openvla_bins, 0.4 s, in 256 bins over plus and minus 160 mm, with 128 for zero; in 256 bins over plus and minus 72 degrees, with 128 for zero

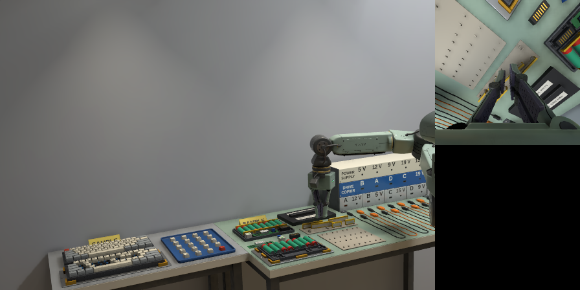R 376 242 1835, 5 98 18, -85 -5 53, 8. Camera 1453, -6 -98 -18

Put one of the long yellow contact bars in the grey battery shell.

172 122 167 131 181 137 19
